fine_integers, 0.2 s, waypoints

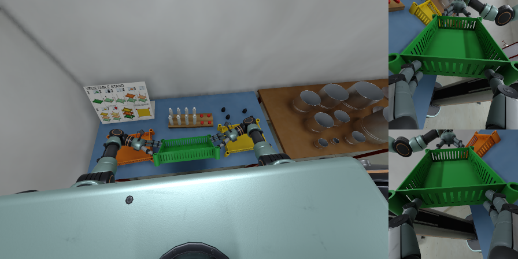R 373 -152 210, -28 92 -29, 67 -3 -75, 121, tips 0 -70 145, 12 68 146, -12 68 146. L 372 173 211, -29 -90 -31, -67 -4 74, 121, tips 0 70 145, 12 -68 146, -12 -68 147. Base. Camera 117 -7 933, 45 -5 -89, -11 -99 0
37280,-15198,21035,-16508,-8787,-2619,12107,0,-7025,14533,1152,6811,14596,-1151,6774,14641,37195,17272,21099,16643,-8978,2469,12113,0,7023,14539,1151,-6806,14634,-1152,-6794,14654,0,0,0

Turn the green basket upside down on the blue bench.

37000,-14509,21654,-16098,-6702,-2062,11732,0,-6736,14622,1151,6571,14764,-1151,6819,14721,36723,16100,21717,16270,-6830,1963,11749,0,6809,14624,1151,-6624,14684,-1152,-6764,14688,1,0,1
